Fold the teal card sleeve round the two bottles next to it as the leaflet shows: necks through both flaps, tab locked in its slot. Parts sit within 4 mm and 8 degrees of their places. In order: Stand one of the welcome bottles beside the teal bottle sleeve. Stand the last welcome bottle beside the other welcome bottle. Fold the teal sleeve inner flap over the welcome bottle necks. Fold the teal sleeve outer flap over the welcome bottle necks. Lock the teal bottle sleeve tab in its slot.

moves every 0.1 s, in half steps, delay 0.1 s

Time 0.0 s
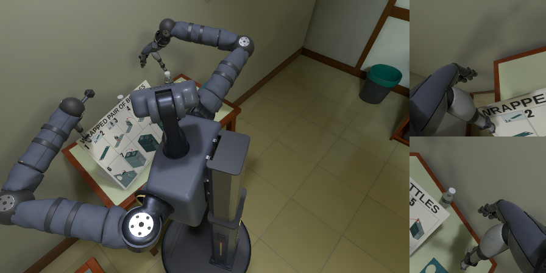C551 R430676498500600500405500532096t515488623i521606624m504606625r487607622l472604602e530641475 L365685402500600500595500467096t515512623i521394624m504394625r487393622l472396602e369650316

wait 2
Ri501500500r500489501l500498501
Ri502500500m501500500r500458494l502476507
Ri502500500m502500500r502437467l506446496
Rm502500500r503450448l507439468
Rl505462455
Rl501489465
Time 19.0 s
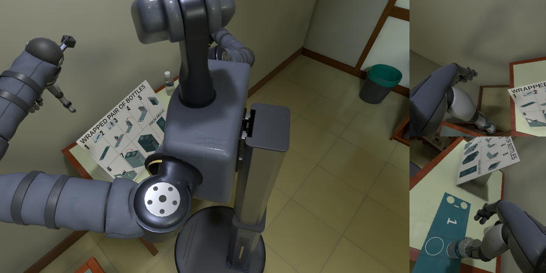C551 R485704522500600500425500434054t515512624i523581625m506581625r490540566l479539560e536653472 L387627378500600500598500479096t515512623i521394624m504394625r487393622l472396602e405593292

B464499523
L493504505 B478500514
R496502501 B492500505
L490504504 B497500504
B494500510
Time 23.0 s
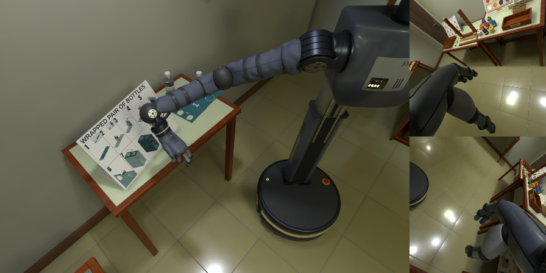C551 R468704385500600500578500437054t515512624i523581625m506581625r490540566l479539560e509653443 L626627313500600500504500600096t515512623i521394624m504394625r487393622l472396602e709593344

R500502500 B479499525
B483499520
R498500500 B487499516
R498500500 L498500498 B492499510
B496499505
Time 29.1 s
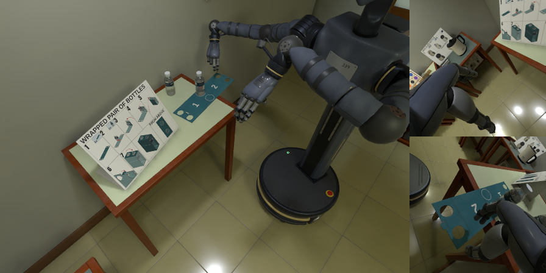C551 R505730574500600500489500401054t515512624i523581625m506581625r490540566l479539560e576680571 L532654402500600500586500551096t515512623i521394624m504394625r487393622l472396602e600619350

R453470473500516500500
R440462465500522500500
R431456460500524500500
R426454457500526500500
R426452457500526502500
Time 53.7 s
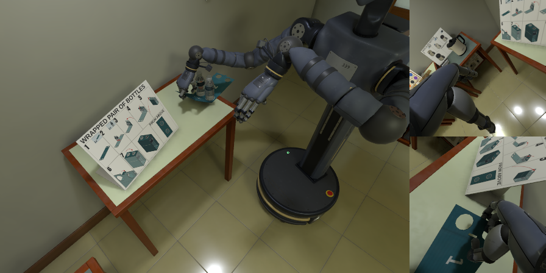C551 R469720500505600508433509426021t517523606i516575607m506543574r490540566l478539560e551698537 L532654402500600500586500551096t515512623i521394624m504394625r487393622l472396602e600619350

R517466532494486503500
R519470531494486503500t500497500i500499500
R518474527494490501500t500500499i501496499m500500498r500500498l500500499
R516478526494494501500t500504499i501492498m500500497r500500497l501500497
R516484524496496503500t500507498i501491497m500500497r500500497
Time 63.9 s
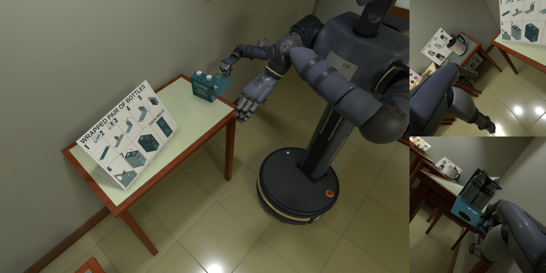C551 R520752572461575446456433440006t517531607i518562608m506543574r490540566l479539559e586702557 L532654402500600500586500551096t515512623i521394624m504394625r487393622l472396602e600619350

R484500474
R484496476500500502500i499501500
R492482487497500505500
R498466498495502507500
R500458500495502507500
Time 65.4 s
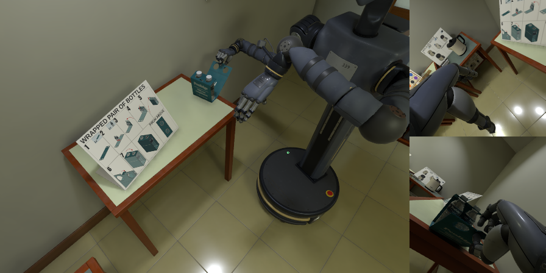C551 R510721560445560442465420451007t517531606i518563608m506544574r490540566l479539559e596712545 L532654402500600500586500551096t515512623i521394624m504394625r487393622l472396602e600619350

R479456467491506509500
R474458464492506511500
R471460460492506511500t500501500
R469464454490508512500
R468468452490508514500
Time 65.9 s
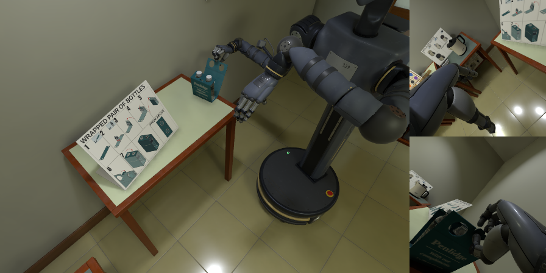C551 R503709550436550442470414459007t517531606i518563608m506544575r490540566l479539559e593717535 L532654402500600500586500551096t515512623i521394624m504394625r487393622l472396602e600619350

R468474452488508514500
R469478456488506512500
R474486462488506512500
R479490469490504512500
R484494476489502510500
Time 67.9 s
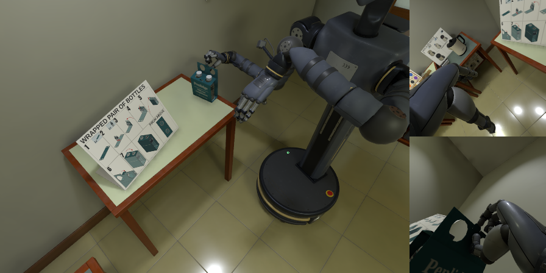C551 R491704534425529440482405475008t517531607i517565609m506544575r490540566l479539559e586721520 L532654402500600500586500551096t515512623i521394624m504394625r487393622l472396602e600619350

R497504496520500485500t500500499
R497502496522500482500i501496499
R498502498526500482500i500497499
R498502498526500482500t501503499i501496498m500500499r500500499
R498502498526500482500t501504499i501495498m500500497r500500497l500501498
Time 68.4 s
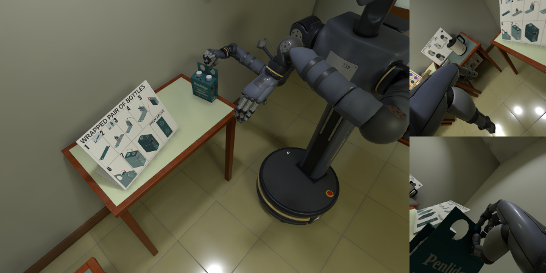C551 R491705534433555450467417454007t518532606i518565608m506544574r490540565l479539559e590720528 L532654402500600500586500551096t515512623i521394624m504394625r487393622l472396602e600619350

R498502498526500482500l501500497
R498502498526500484500t500503499m500500497r500500497l501500497
R497502496524500484500m500500497r500500497l500501498
R497502496524502482500m500500497
R498502498524502484500m500500497r500501498l500501499
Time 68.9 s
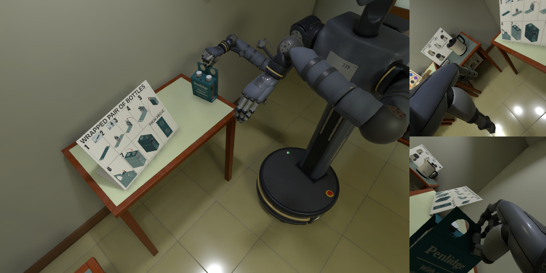C551 R491706533442573464456435439006t518533605i518564608m506544569r490540561l479540555e592716537 L532654402500600500586500551096t515512623i521394624m504394625r487393622l472396602e600619350

R498504498522500484500
R497504496518500487500l500500499
R497506496515500490500m500500499r499501499
R498508498513500490500l500500499
R500510498511500492500
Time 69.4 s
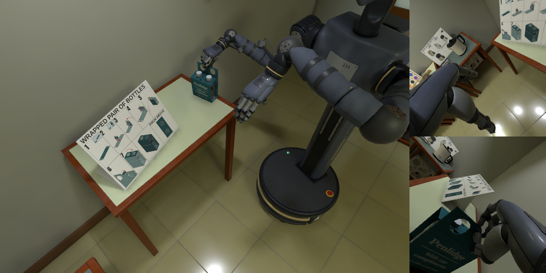C551 R491707533453585478448453429005t517534604i518563608m506544567r490542560l478540554e591712544 L532654402500600500586500551096t515512623i521394624m504394625r487393622l472396602e600619350

R502508502502500500500
R505508505495500505500t501503500i501495498
R505506505495500505500
R503504504t501504500i501495498
R502502500502500498500i500496498r500500499
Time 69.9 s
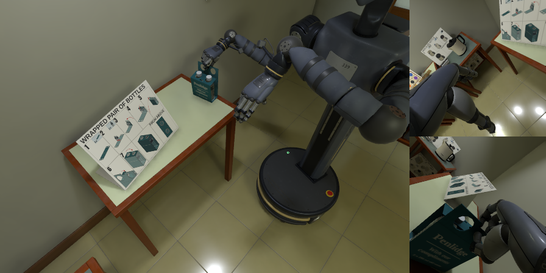C551 R491709535451584477449451429002t517535605i518561608m506544567r490542559l478540554e592713543 L532654402500600500586500551096t515512623i521394624m504394625r487393622l472396602e600619350

R500502498505500495500t501501500i500497498
R498504498515500490500r501500500
R500506500522500484500t501501500i501496498m500500501r500500501
R500508500527500480500l501500501
R500510502529500479500t500502500
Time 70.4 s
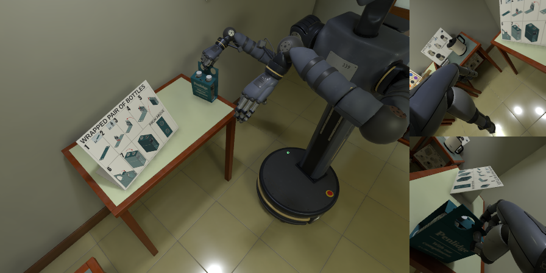C551 R492710535461592490444468423000t518536605i519559607m506544566r490542560l478540554e590708549 L532654402500600500586500551096t515512623i521394624m504394625r487393622l472396602e600619350

R500512502526500482500t500503499
R500510502520500485500t500503499i500498499
R501506504518500485500t500504499i500497500m500500499r500500499l500500499
R501510506518500485500i500497499m500501498r500501498l500501498
R501512506518500487500t500503499m500501498r500501498
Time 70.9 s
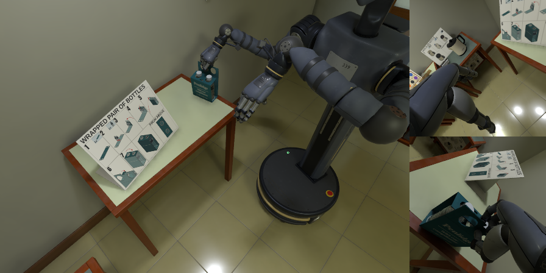C551 R493712537476596512441495419000t518539604i519556606m506545565r490542558l478541553e586702557 L532654402500600500586500551096t515512623i521394624m504394625r487393622l472396602e600619350

R503512506518500485500t500502500i500499500m500501498r500501498l500501498
R503514506518500485500t500500501i500500501
R503516506518500485500t500499501i500501501m500499501r500499501l500500501
R503516506518498485500m500499504r500499503l501499502
R503516504516500485500t499496501i499503501m500499512r500498510l501498507
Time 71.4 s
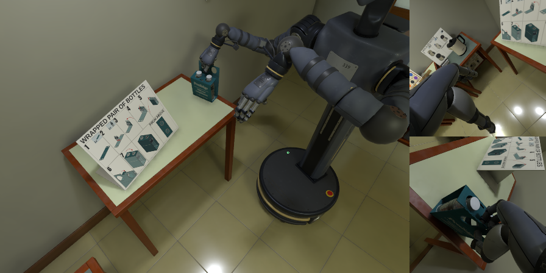C551 R495713538487595527442515420000t518538606i519556607m506544563r490542558l478541553e581695562 L532654402500600500586500551096t515512623i521394624m504394625r487393622l472396602e600619350

R503514504516500487500t500497501m500499513r500498508
R500508502513500490500t500498501m500500510
Rm499501506r500500502l500500502
R500498500502500500500
R500500500i500500501m499500500
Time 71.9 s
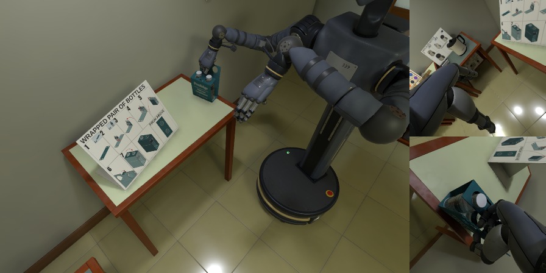C551 R495715539494593535443526422002t517534607i518559607m506544578r490540566l479539559e578692563 L532654402500600500586500551096t515512623i521394624m504394625r487393622l472396602e600619350

Rt500501499m500500498
R500500500
Rm501499497
Rt500502499
R500500500502500498500
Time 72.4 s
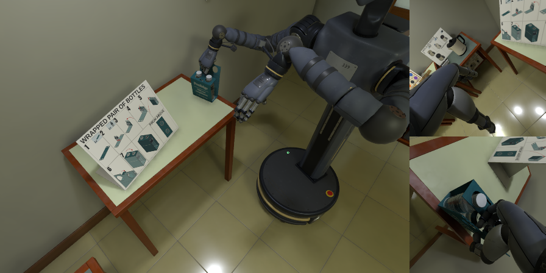C551 R495715539494593535444526422002t518534607i518558608m507544575r490540566l479539559e579692563 L532654402500600500586500551096t515512623i521394624m504394625r487393622l472396602e600619350

R500502500506500497500
R500506502511500494500t500502499i500501500
R502508502515500490500t500502499
R503508504516500487500t500502499m499500499
R503508504515500490500
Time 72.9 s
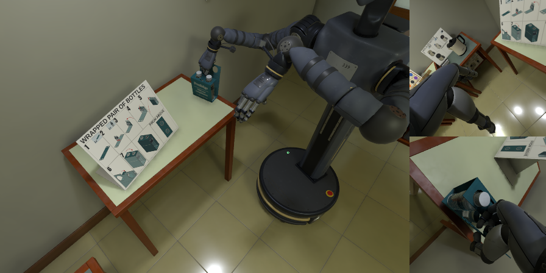C551 R496716540500589545446538425000t518535606i519558608m506543574r490540566l479539559e575688565 L532654402500600500586500551096t515512623i521394624m504394625r487393622l472396602e600619350

R500506502509500495500m500500501
R500502500i499501500
Rt500501500
hold
Rm500501500
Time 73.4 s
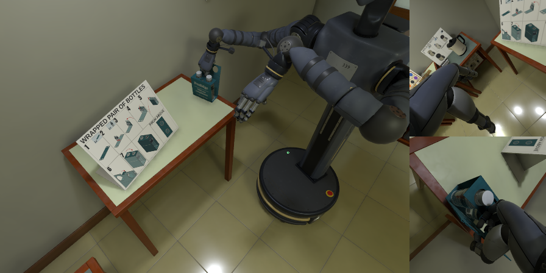C551 R496717541503587548447542426000t518536606i518559608m507543574r490540566l479539559e574687566 L532654402500600500586500551096t515512623i521394624m504394625r487393622l472396602e600619350

R500498498496500501500
R497492496489500508500
R495488495482500513500
R495484491480500513500
R492484487480500513500m499499500
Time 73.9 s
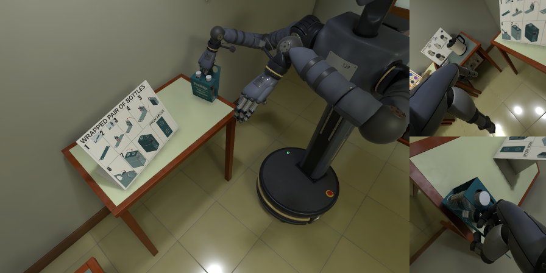C551 R495715539496592538444529422001t518535607i518559608m507544574r490540566l479539559e577691564 L532654402500600500586500551096t515512623i521394624m504394625r487393622l472396602e600619350

R489484483482500515500
R487484482484500513500
R487486480485500510500t500501500i500499500
R485490480489500508500
R487492480493500505500t500501499
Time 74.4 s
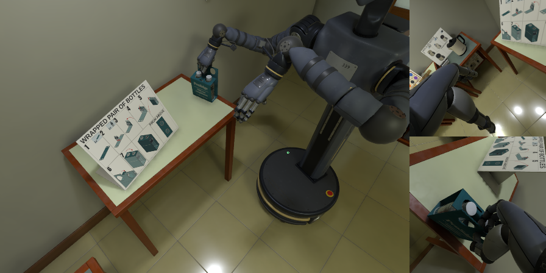C551 R491711534485596524442511419001t518534607i518559608m506543574r490541566l479539559e578695561 L532654402500600500586500551096t515512623i521394624m504394625r487393622l472396602e600619350

R489496481494502503500t500500499i500502500
R492498487t500500498
R493500491t499496500i499505500m501500500
R493500491t500495500
R494502489t500494501i499505500
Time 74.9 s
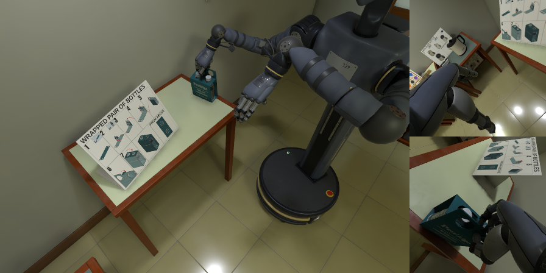C551 R488711530484596522442509419008t517530607i518563608m506543574r490540566l479539559e575695560 L532654402500600500586500551096t515512623i521394624m504394625r487393622l472396602e600619350

R494502489t499493500i499505500
R492502489502498500500t499493499i499505500
R490502487506498497500t499491499i499506500
R489504483511500492500t499493499i499505500
R487508482518500487500t499492499i499506500
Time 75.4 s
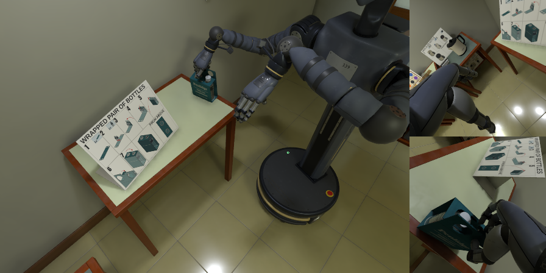C551 R486712527487596526442514420024t516518607i517571608m507543574r490540566l479539559e571693560 L532654402500600500586500551096t515512623i521394624m504394625r487393622l472396602e600619350

R487510484524500484500t499494499i499505500
R490512487524500484500
R494512489524500484500
R496512490526500482500
R495510493526500482500t500499498
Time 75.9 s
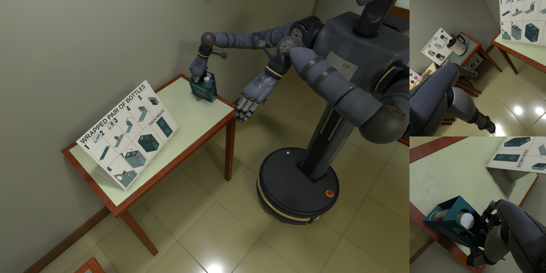C551 R484715524502588548447541426031t515514607i516576608m507543574r490540566l479539559e558682560 L532654402500600500586500551096t515512623i521394624m504394625r487393622l472396602e600619350

R495512495527500480500i500501500
R498516498525500480500t500500497
R500516500516500487500t500500497i499504502
Rt500501497i499506503
R505516505
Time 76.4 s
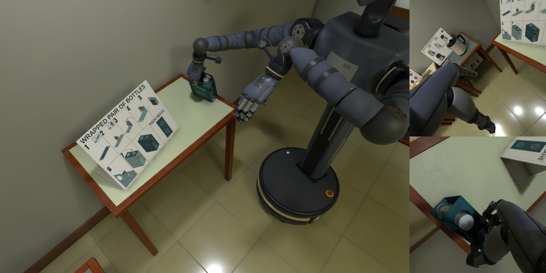C551 R483714523511578561452558434027t516516607i517573605m507543574r490540566l479539559e549679555 L532654402500600500586500551096t515512623i521394624m504394625r487393622l472396602e600619350

Rt500500497i498507504
Ri498508505
Ri498508505
Ri498509506
hold
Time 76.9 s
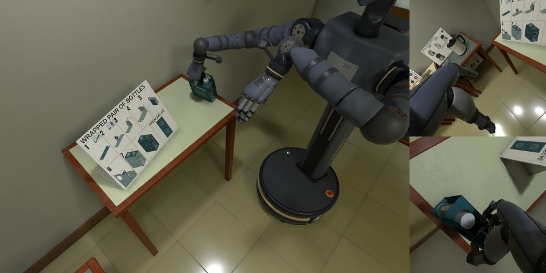C551 R483714523511579561452558434026t516518606i516575606m507543574r490540566l479539559e549679555 L532654402500600500586500551096t515512623i521394624m504394625r487393622l472396602e600619350

Rt500498498i498509504
Rt500499499i499503502
Rt500503499i500497500m500500499r500500499l500500499
R503520504t501507499i501494499m500500497r500500497l500500497
R503518504502500498500t501509499i501493499l501500497
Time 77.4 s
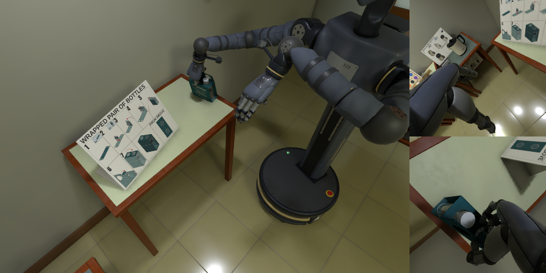C551 R483715524511579561452558434022t516520606i517570605m507543573r490540565l478539558e549679555 L532654402500600500586500551096t515512623i521394624m504394625r487393622l472396602e600619350

R503516504500500498500m500500497r500500497
R504516501498500500500t500508499i500497501m500500497r500500497l501501498
R502514502496500501500t501506499m500500497l500500498
R502514502496498501500m500500497r500500497l500500498
R502514500496498503500t500503500i499502503l500500498
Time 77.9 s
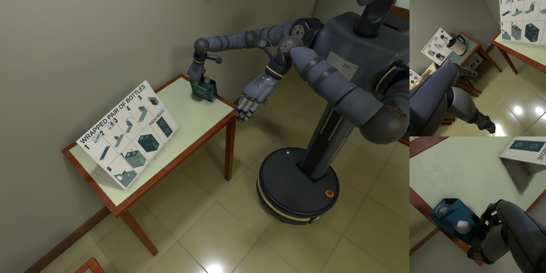C551 R483715524510580559451555433014t517525605i518564604m507544569r490540561l479540555e551679556 L532654402500600500586500551096t515512623i521394624m504394625r487393622l472396602e600619350

R502514500496500501500t500501500i499503502m500499500r500501500l500500501
R502516502496500501500t501500500i499504502m500499504r500500502l500500503
R500518502t501498501i499504502r500500506l500499503
R500518502t501500500i499503502m500499505l500500502
R502518502498500498500t501501501i499503503m499500503r500500502l500500502
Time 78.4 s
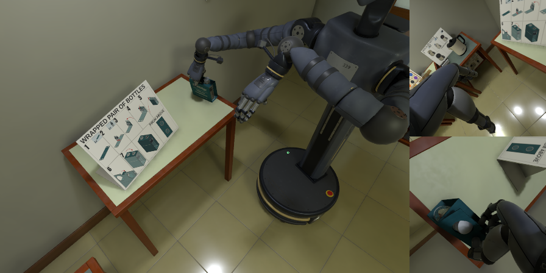C551 R483716523508582557450552431014t517525606i518565605m507543573r490540565l478539557e552680557 L532654402500600500586500551096t515512623i521394624m504394625r487393622l472396602e600619350

R502518502t500501500r500500501l500500503
Rt501504499i500499501m500500499r500500499l501500501
R503520504500498498500t501508497i501496500m500500497r500500497l501500498
R505520505498498498500t501510497i501494499
R505520505494500501500m500500497r500500497l501500497
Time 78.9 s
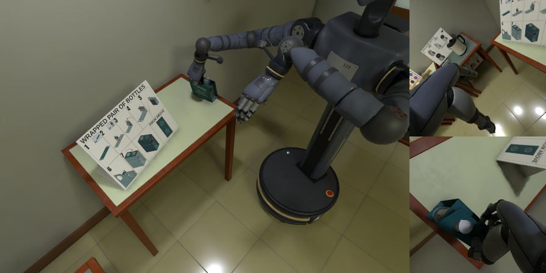C551 R483716523507583555449551430012t516526606i518563605m506545572r490540563l479539557e552680558 L532654402500600500586500551096t515512623i521394624m504394625r487393622l472396602e600619350

R503522508490500504500m500500497r500500497
R503522508489500506500m500500497l500500498
R504522510490500504500m500500497r500500497l500500498
R501522508492500503500t503506499m500500497l500500498
R501522508i500498499m500500497r500501497l500501498
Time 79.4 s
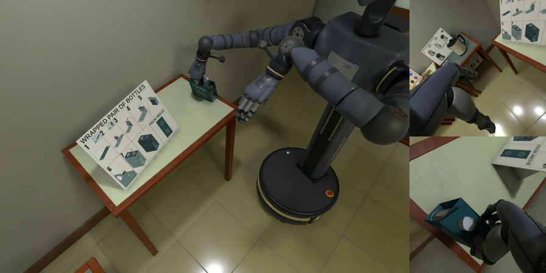C551 R484716523502587550447543427008t514531604i518562606m506547568r491540559l479540554e556681560 L532654402500600500586500551096t515512623i521394624m504394625r487393622l472396602e600619350

Rt503502500l500501498
R501522508498502498500i500497499
Rt503500501i500498499m500499498r499501499l500501499
Rr499501499
Rt503499501l500501499
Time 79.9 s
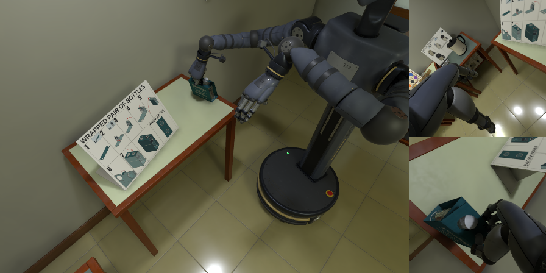C551 R483716523502587549447542426008t514532603i518563606m506547565r490542557l478541551e557681560 L532654402500600500586500551096t515512623i521394624m504394625r487393622l472396602e600619350

Rt503501501i500497499m500499499r500501499
R501522508494502501500i501496498m500499499
R503522508490500504500t503502500
R504524510490500504500m500499499
R504526510488502504500m501499499
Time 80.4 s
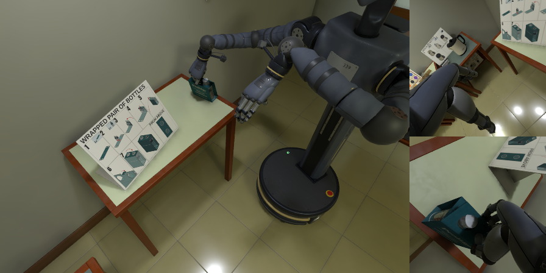C551 R483716523498590544446536424007t515533603i518563606m506546564r490544556l478542551e559682561 L532654402500600500586500551096t515512623i521394624m504394625r487393622l472396602e600619350

R503526508487502506500
R504528510487502506500m500499499
hold
R496504503502500498500
hold
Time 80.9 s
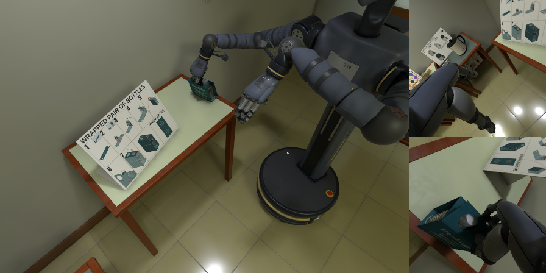C551 R483715523495591541446532422005t516534603i518562606m506545563r490543556l478542551e562684562 L532654402500600500586500551096t515512623i521394624m504394625r487393622l472396602e600619350

Rt503506500i501492498
hold
Rt501506499i501493498
Rt502507499i501492497
Rt502505500i501495498
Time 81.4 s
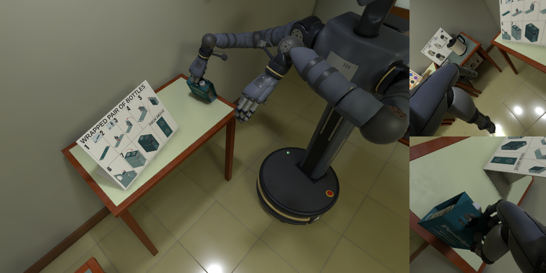C551 R483715523494591541445531422001t517536604i519559607m506545563r490543556l478542551e561684562 L532654402500600500586500551096t515512623i521394624m504394625r487393622l472396602e600619350

Rt501502501i500497499
Rt501500501i500499499
R503512504500500498500t501499501i500500499m500499502r500499501l500500501
R503512506501500496500m500499503r500499503l501499503
R503512506505500493500t501499501i500500499m500499504r500498504l501499504
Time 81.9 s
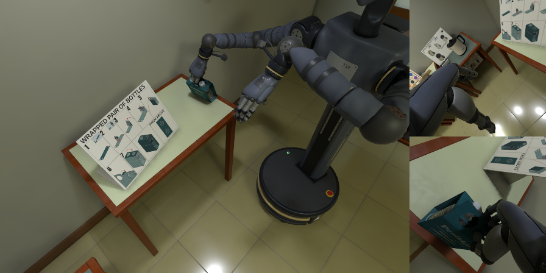C551 R483715523495591542446533423002t517535605i518560608m506545564r490543557l478541552e561683562 L532654402500600500586500551096t515512623i521394624m504394625r487393622l472396602e600619350

R503512506507500493500m500499505r500499504l501499504
R503512508505502493500i500499499m500499505r500499504l500499503
R504512510505502493500t500499500m500500505l500499502
R505512509507500493500m500500505r500499503l500499502
R505512509507500493500m500500505
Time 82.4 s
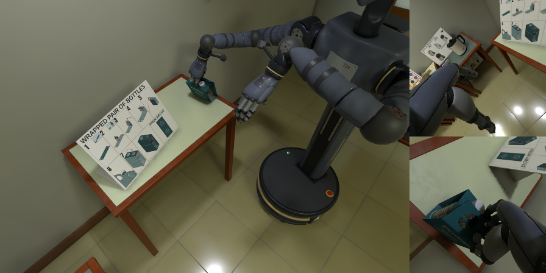C551 R484716524500587549448542426005t517533606i518563609m506543567r490541562l478539557e558681561 L532654402500600500586500551096t515512623i521394624m504394625r487393622l472396602e600619350

R504510510505500493500m500500505r500500502l501500502
R505510509505500493500r500500502
R506508511505500495500t501501500m500501505
R506508511505500495500m500501504
R506510511505500495500t501502500i501496498m500501503r500500499l500500499
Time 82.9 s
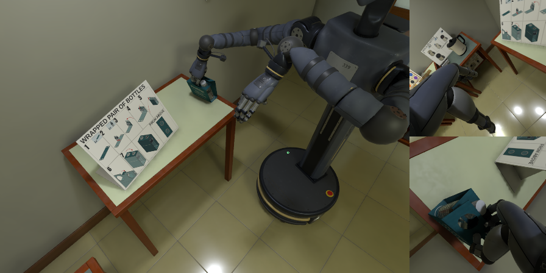C551 R485716526503585553449547428005t517532606i517563609m506543568r490540564l479539558e557679562 L532654402500600500586500551096t515512623i521394624m504394625r487393622l472396602e600619350

Rm500501502r500500498l500500498
R501512506501502496500i501496498
Rm500501501r500501498l500501498
hold
hold
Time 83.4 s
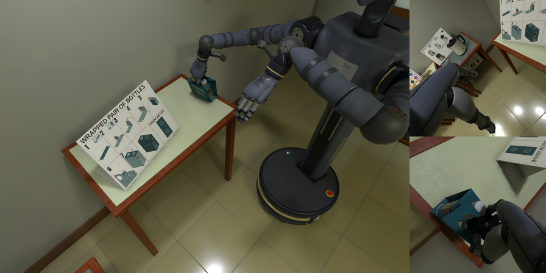C551 R485715526504584554450548428005t517533606i518562609m506543567r490541562l479540556e557678562 L532654402500600500586500551096t515512623i521394624m504394625r487393622l472396602e600619350

Ri500498499m500500503
Rt500501500r500499501l500499501
R501512506m500500504r500499502
R503510508l500499502
R506510511m500501505
